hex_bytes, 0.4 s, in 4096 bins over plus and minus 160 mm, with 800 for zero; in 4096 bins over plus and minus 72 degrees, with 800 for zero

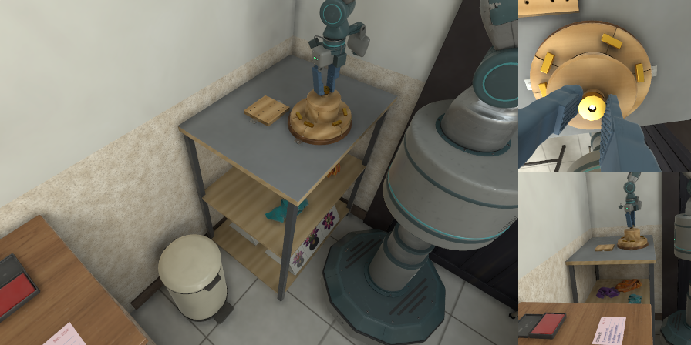R 224 568 875, 8 100 4, 88 -9 47, 27. Base. Camera 705, 0 75 67, 100 0 0

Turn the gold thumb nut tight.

7C37E88048037C9A6BCA6800800800
